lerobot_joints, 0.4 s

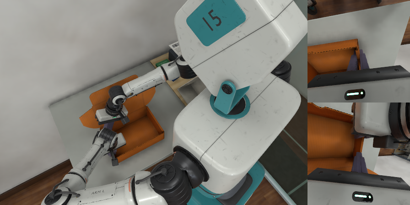R joints 71 -11 -94 54 -101 56 -99, 491 197 829, 10 38 -92, 24 89 39, 0. L joints 66 53 -100 111 53 -61 54, 426 226 773, 22 -4 -97, 26 97 2, 10. Torso joints 404. Base. Camera -67 376 1847, 43 -37 -82, -70 -71 -4
{"right_j1.pos": 71.2, "right_j2.pos": -11.0, "right_j3.pos": -94.5, "right_j4.pos": 53.7, "right_j5.pos": -100.7, "right_j6.pos": 55.8, "right_j7.pos": -99.5, "right_grip.pos": 0, "left_j1.pos": 65.9, "left_j2.pos": 52.9, "left_j3.pos": -100.4, "left_j4.pos": 110.7, "left_j5.pos": 52.6, "left_j6.pos": -61.5, "left_j7.pos": 53.8, "left_grip.pos": 7, "t1.pos": 403.6, "forward.pos": 0.0, "left.pos": 0.0, "turn_left.pos": 0.0}

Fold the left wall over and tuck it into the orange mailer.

{"right_j1.pos": 75.2, "right_j2.pos": -5.0, "right_j3.pos": -94.8, "right_j4.pos": 65.8, "right_j5.pos": -101.3, "right_j6.pos": 59.7, "right_j7.pos": -93.1, "right_grip.pos": 12, "left_j1.pos": 70.3, "left_j2.pos": 55.3, "left_j3.pos": -100.0, "left_j4.pos": 114.2, "left_j5.pos": 58.1, "left_j6.pos": -64.0, "left_j7.pos": 52.2, "left_grip.pos": 25, "t1.pos": 403.2, "forward.pos": 0.0, "left.pos": 0.0, "turn_left.pos": 0.0}
